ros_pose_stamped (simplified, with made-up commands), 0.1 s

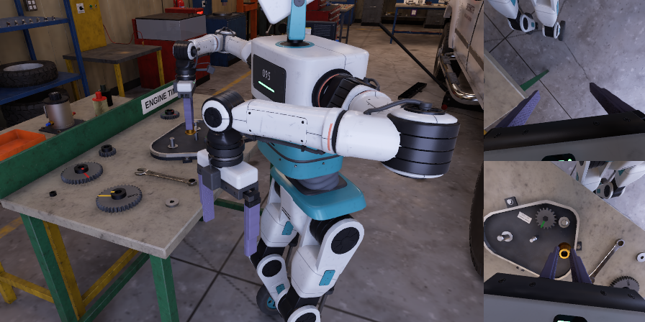R 296 -333 121, 1 1 -100, 35 94 2, 27. L 363 298 137, 0 0 -100, -33 94 0, 128. Base. Camera 533 839 605, -31 -83 -47, -94 35 -1
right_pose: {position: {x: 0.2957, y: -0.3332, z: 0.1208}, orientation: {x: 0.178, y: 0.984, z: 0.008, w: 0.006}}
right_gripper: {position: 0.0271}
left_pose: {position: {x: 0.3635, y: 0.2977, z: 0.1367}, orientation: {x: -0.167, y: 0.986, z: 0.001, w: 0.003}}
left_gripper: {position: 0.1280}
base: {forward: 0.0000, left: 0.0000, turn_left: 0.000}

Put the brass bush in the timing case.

right_pose: {position: {x: 0.2739, y: -0.3876, z: 0.1198}, orientation: {x: 0.217, y: 0.976, z: 0.001, w: 0.000}}
right_gripper: {position: 0.0172}
left_pose: {position: {x: 0.3636, y: 0.2978, z: 0.1364}, orientation: {x: -0.167, y: 0.986, z: 0.002, w: 0.003}}
